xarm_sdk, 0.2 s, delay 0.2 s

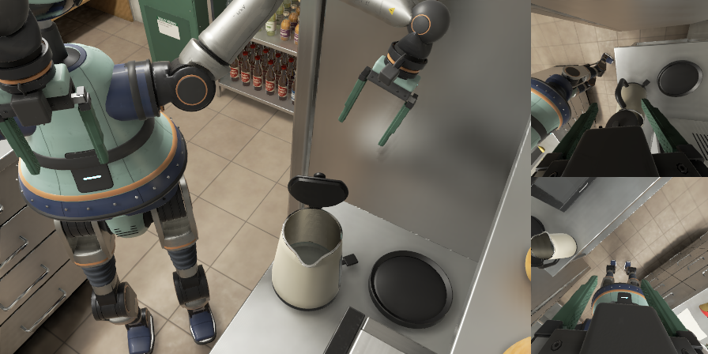R 345 45 1383, 0 0 -100, 0 -100 0, 80. L 226 551 1229, 1 -33 -94, 68 69 -24, 80. Camera 816 215 1829, -64 15 -75, 23 97 0
right.set_servo_cartesian([345.1, 45.1, 1382.7, -179.9, 0.0, 0.0])
right.set_gripper_position(850)
left.set_servo_cartesian([226.1, 550.5, 1228.6, -166.0, 13.4, 138.9])
left.set_gripper_position(850)

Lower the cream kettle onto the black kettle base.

right.set_servo_cartesian([345.0, 44.7, 1382.7, -179.9, 0.0, -0.1])
left.set_servo_cartesian([229.6, 574.8, 1148.4, -161.4, 7.0, 188.3])
